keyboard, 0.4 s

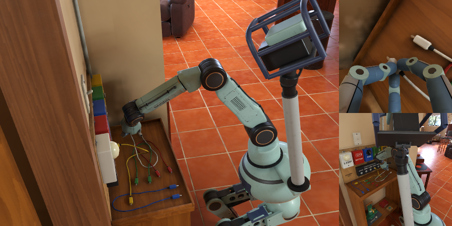R -239 921 1253, -22 79 57, 30 61 -73, 5, tips 0 -7 144, 12 4 146, -12 5 146. Base. Camera 966, -3 55 83, 100 5 0

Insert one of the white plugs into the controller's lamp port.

> d1 r3 s1 x5 thumb 0 2 -1 index -5 -1 -3 middle 4 0 -3
